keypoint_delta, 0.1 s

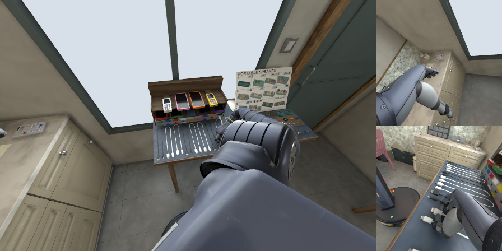R 214 693 443, 4 90 -42, -99 -3 -16, 4, tips 19 33 106, 18 60 108, 6 45 63, -10 43 56, -22 42 52. L -479 236 214, 0 100 0, 79 0 -61, 96, tips 15 12 123, 21 -106 124, 4 -106 125, -13 -107 122, -28 -104 102. Base. Head -53 50. Camera 690, 0 76 65, 100 0 0

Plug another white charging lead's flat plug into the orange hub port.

R500496500496500500504501501t499509496i502491495m500500501r500500500l500500499 L500500500 B500500500
